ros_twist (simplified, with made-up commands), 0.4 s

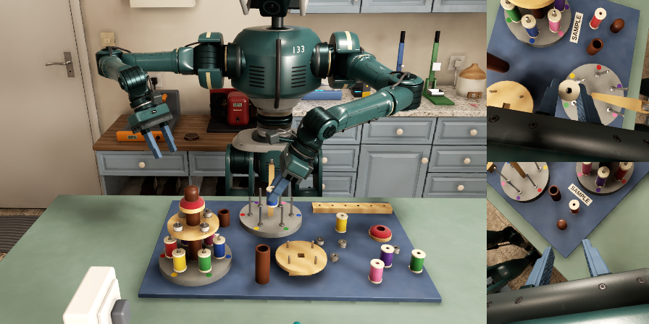R 382 -313 190, 27 39 -88, 82 -57 -1, 45. L 527 -26 140, 1 -50 -87, -100 0 -1, 27. Base. Camera 1435 -66 643, -91 -3 -42, -3 100 -1

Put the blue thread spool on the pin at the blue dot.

right_twist: {linear: {x: 0.000, y: 0.000, z: 0.000}, angular: {x: 0.00, y: 0.00, z: 0.00}}
right_gripper: {position: 0.045}
left_twist: {linear: {x: -0.148, y: 0.106, z: 0.007}, angular: {x: 0.00, y: 0.00, z: 0.00}}
left_gripper: {position: 0.001}
cmd_vel: {linear: {x: 0.000, y: 0.000}, angular: {z: 0.000}}
